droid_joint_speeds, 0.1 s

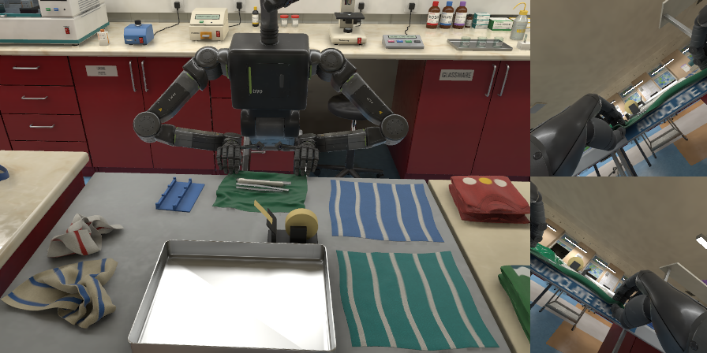R joints 58 41 -101 127 -61 -89 99, 465 -89 804, 89 9 -45, 45 4 89, 4, tips 16 40 122, 21 58 124, 4 60 124, -12 58 122, -27 60 109. L joints 51 46 -94 129 -63 -85 98, 462 116 804, 89 -7 -45, -45 4 -89, 1, tips 16 -43 122, 21 -57 125, 4 -60 125, -12 -57 121, -28 -58 109. Torso joints 169. Base. Camera 1700 85 1520, -86 -5 -51, -6 100 0

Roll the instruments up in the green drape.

[0.00, 0.00, 0.00, 0.00, 0.00, 0.00, 0.00, 0.98, 0.004, -0.025, 0.023, -0.003, 0.020, 0.011, 0.000, 0.000, 0.000, 0.000, 0.000, 0.000, 0.000, 0.000, 0.000, 0.00, 0.00, 0.00, 0.00, 0.00, 0.00, 0.00, 0.95, 0.000, 0.019, -0.005, 0.000, -0.019, 0.002, 0.000, 0.000, 0.000, 0.000, 0.000, 0.000, 0.000, 0.000, 0.000, 0.000, 0.000, 0.000, 0.00]
